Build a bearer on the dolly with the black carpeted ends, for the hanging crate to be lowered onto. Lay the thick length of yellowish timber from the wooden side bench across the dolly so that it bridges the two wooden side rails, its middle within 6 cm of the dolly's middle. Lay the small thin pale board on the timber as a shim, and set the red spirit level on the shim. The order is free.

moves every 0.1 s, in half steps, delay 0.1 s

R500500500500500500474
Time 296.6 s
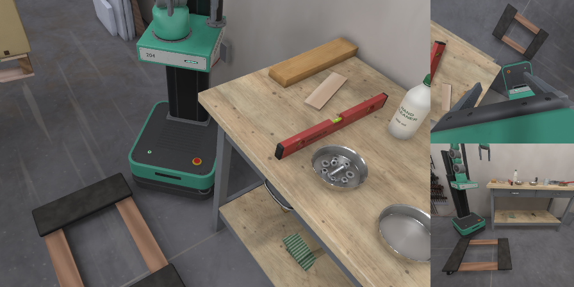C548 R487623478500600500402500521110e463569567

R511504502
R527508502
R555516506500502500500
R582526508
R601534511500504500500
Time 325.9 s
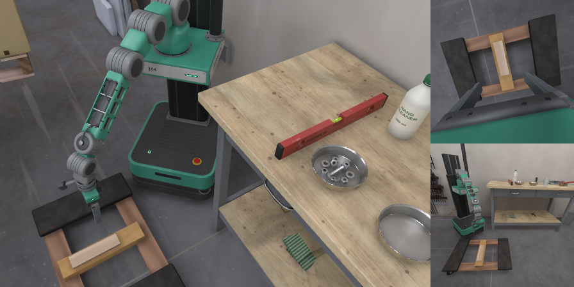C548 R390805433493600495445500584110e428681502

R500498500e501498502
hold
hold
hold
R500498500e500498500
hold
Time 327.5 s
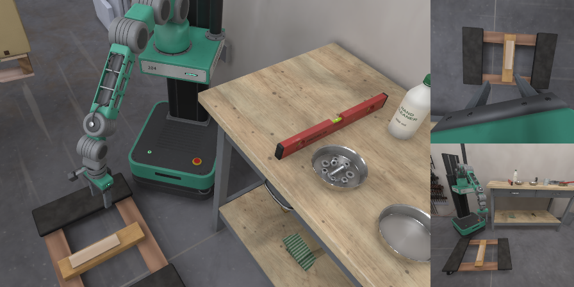C548 R407775427491599495422496562060e437651499

R566398478504464502500
R567396476502464503500
R569398478502464503500
R569398475502462503500
R570400477502462503500
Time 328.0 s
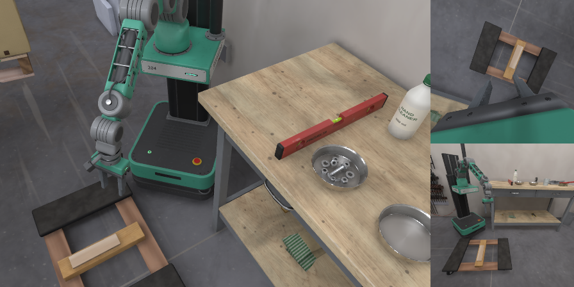C548 R424750421490599493406493535056e447632501

R569402478502464503500
R569400478502464503500
R570402477501462504500
R573404480501462504500
R575404480501460504500
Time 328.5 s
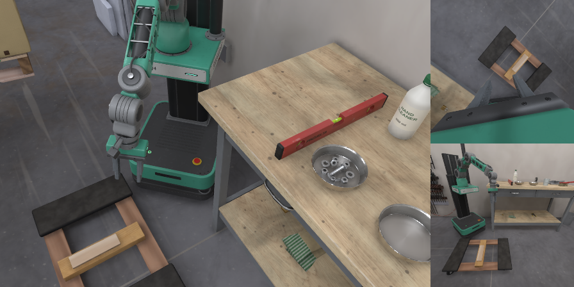C548 R441725416489599490401489502056e456620506

R577406482500460503500
R579410482500460503500
R585412483500460503500
R588416483501460504500
R589418485501460504500
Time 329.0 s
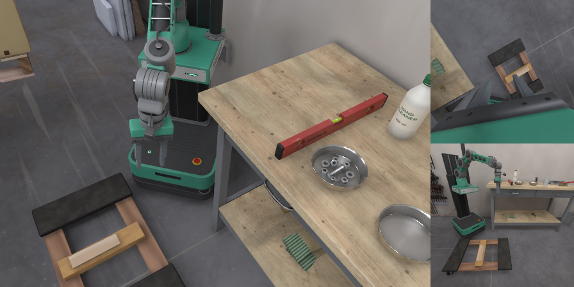C548 R461702411490598486406486468056e465612510

R593424487502460503500
R599426488501460502500
R601432491500460503500
R604434494498458501500
R604444499498458501500
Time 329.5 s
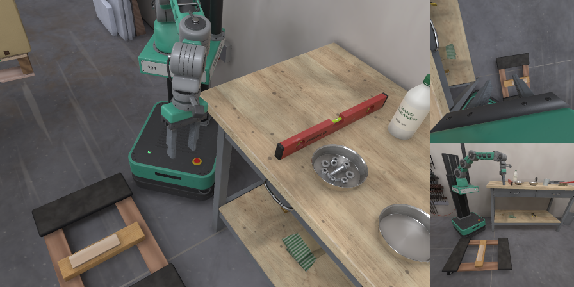C548 R486683408492598483423483438056e475612511

R606452500498456501500
R606460507496458501500
R607466512496458501500
R606472520496458501500
R608484523497456500500
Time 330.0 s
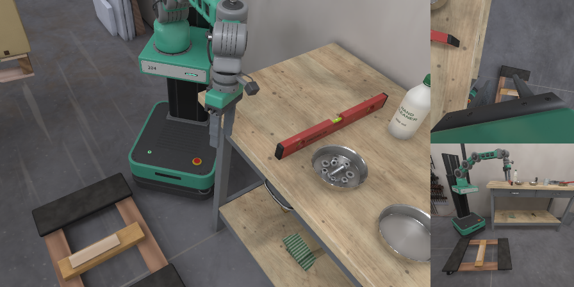C548 R512672410498598478452480415056e485614512

R605490529496458498500
R603492533495458496500
R602498535495458496500
R602502538495456496500
R599504541495456496500
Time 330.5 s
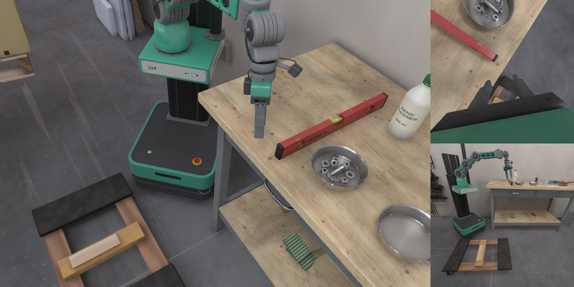C548 R538671418507597476485477404056e491612517

R598504543495456496500
R598506543496458495500
R597506542495458494500
R595506543497458492500
R595508546498458494500
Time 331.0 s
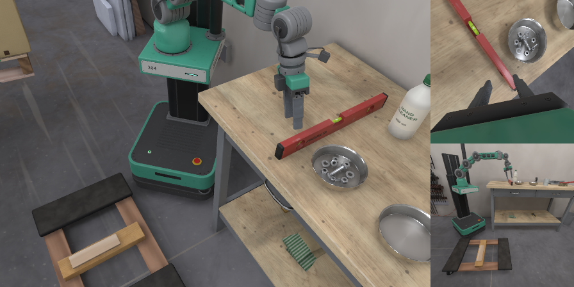C548 R563672429519595476521473406056e496611520

R593512543498458494500
R587514539498458494500
R569512531498466494500
R547512519499476496500
R524510509
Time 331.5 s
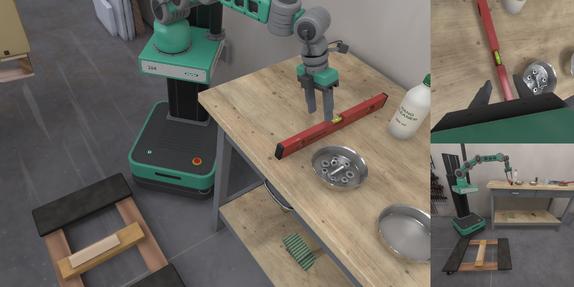C548 R583675438529594483549470418056e502617519

R508504504500496497500
hold
hold
hold
hold
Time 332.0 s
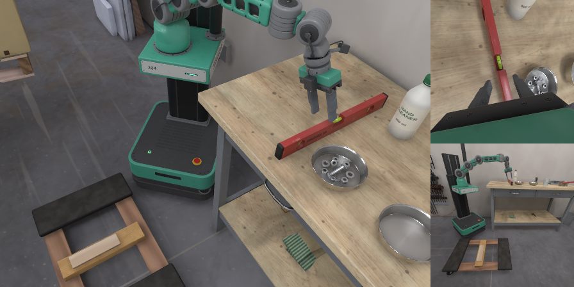C548 R585675439531594484552469420056e502619518

hold
R499498498
hold
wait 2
R502516496
R504532489
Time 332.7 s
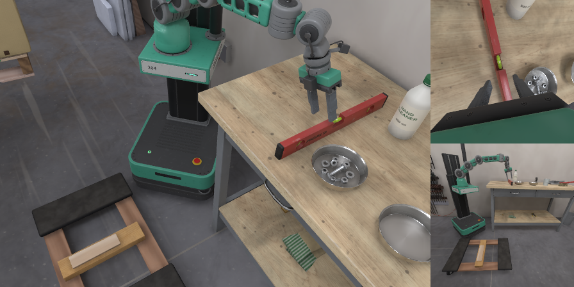C548 R585675439531594484551469420056e502619518

R505550484
R505554481
R504550485
R504538489500500500460
R502518493500500500460
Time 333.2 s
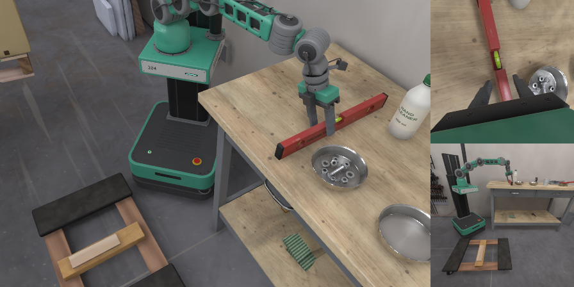C548 R586687435531594484552469420056e504624515

R500508497500500500460
hold
R500500500
R500500500500500500460
R500500500500500500460
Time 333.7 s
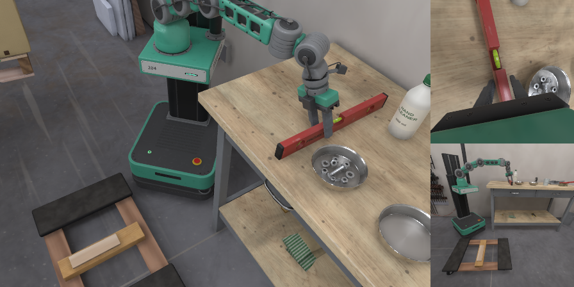C548 R587689435531594484552469420037e504626515

hold
hold
hold
hold
R495488504
R488468507500504500500
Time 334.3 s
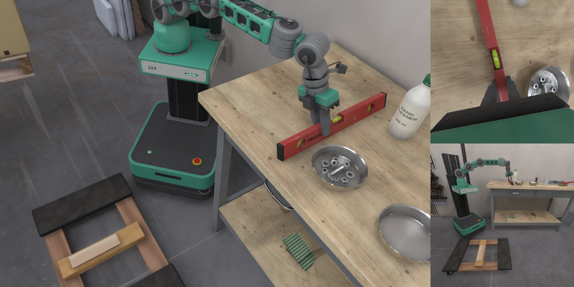C548 R587688435531594484552469420022e504626515

R466438505500512500500
R444418500502520499500
R419422489504530499500
R404438480504536499500
R399454473504540499500
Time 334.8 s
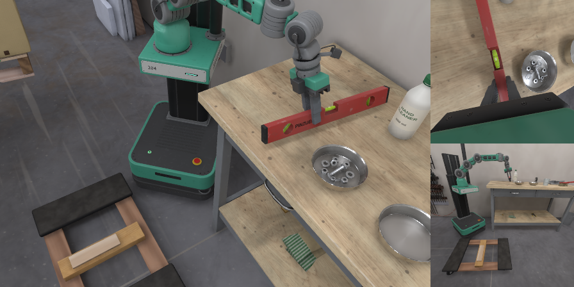C548 R574674434527594480538471412022e499615519

R400464471503540500500
R402476467506540501500
R403482465506540501500
R402486464504542499500
R402488467504540499500
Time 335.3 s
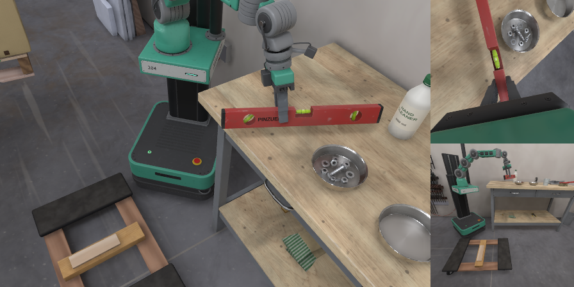C548 R549667426518595476505474403022e490606522

R399492466504540499500
R396494466503540498500
R394500470502542499500
R391504472502540499500
R391516475503540498500
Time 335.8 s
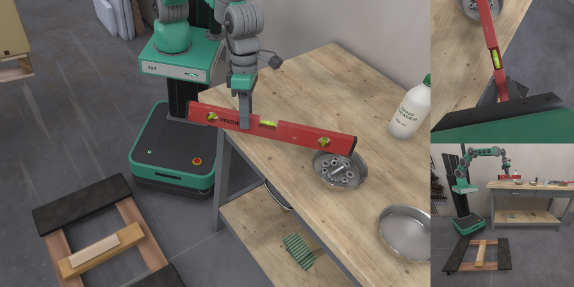C548 R524667418509596474471477407022e483603522

R389530479503540498500
R392544484503540498500
R398554487503540498500
R400566491502540496500
R405574494502540496500
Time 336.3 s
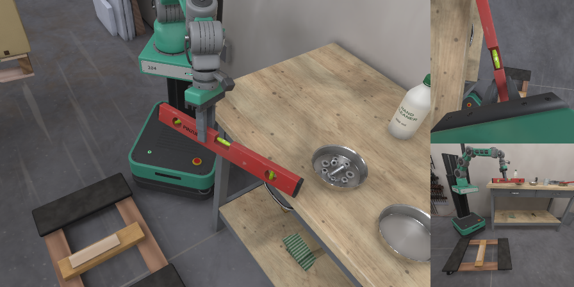C548 R497677413502597475440481422022e475603521

R409574496502540496500
R412576499502538496500
R414578503500538497500
R414578505500538497500
R415580507500538497500
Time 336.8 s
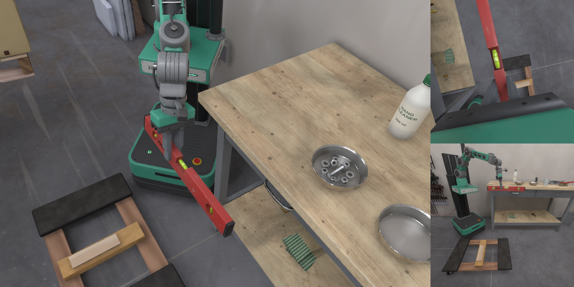C548 R474697413496597477416484448022e469605518

R415580507502536496500
R416582511502536496500
R417580510499538496500
R418586515499540496500
R422582514498538497500
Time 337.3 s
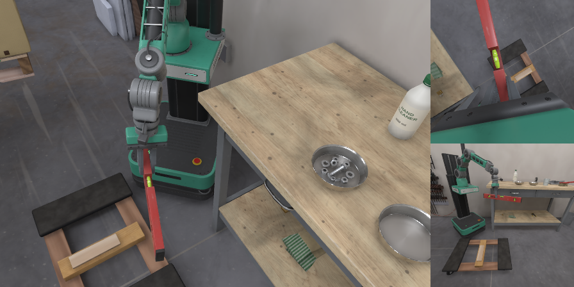C548 R453719415492598481403488479022e462611512

R425586517499538496500
R427588516498538497500
R428590517498536497500
R430592520498536497500
R430590520498536497500
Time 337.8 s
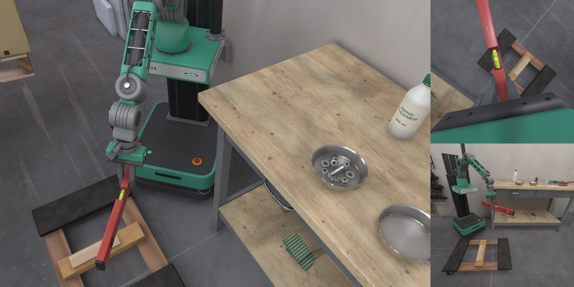C548 R434742419489598484401491512022e454621506

R430590520498538497500
R433592521498536497500
R434592522498536497500
R433594521496536498500
R435592520496536498500
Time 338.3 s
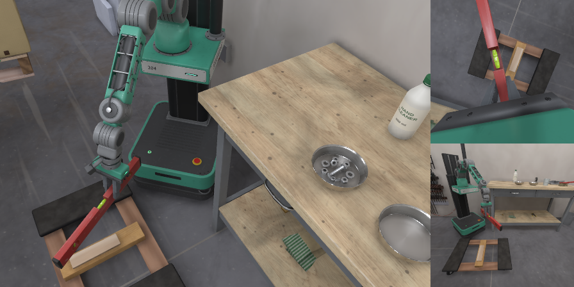C548 R417765424488599488410494544022e445636501

R435594520496536498500
R434594522496536498500
R436594521494534499500e464578492
R436594521494534499500
R439592519494534499500
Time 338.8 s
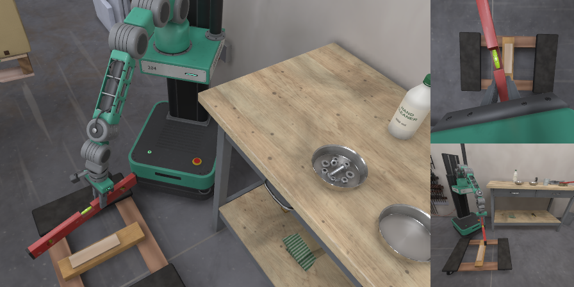C548 R401790430487599490428498570022e436656499

R443584518496532501500
R457566513496522501500
R473544508496514501500
R487522502
hold
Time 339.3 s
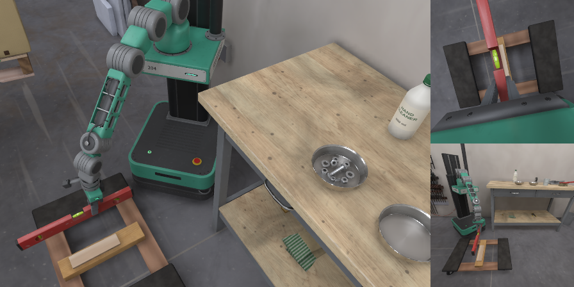C548 R390807434487599491445500584022e430677501

hold
R500496500500500503500
R500498500
hold
hold
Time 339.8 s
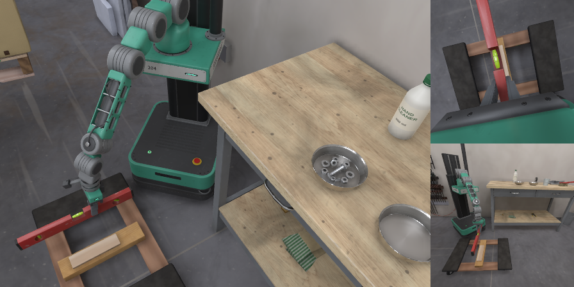C548 R390808434486599491445500584022e430678502

R499506498e500504500
R500516500e500514500
R500528500498500501500e500526500
R499534498e500534500
R499546498e500546500
R500550500e502550499
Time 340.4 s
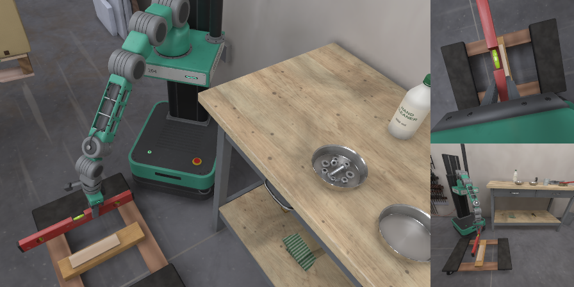C548 R390813434486599491445500584022e430684502

R500544497e502544499
R500538500e500538497
R499536498e500534497
R500542500e500540497
R499544498e502544499
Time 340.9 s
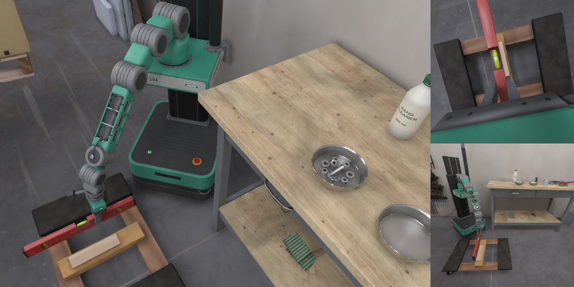C548 R390825434486599491445500584022e430696502

R500542500e502542499
R499534498e500532497
R500538500e500536497
R500540500e500538497
R500540500e502540499
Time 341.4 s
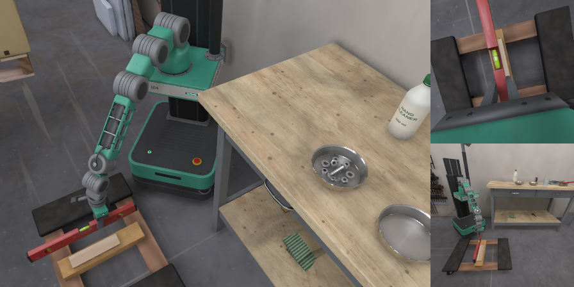C548 R390836434486599491445500584022e430706502

R499534498e500534497
R499534498e500534497
R499536498e500534497
R499540498e500540497
R499538498e500538497
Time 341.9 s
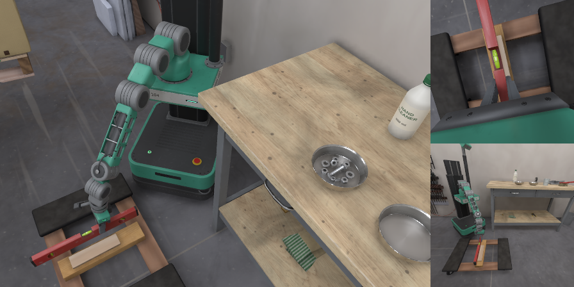C548 R390846434486599491445500584022e430717502

R500540500e502538499
R499534498e500534497
R500536500e500534497
R499534498e500532497
R500536497e502536499
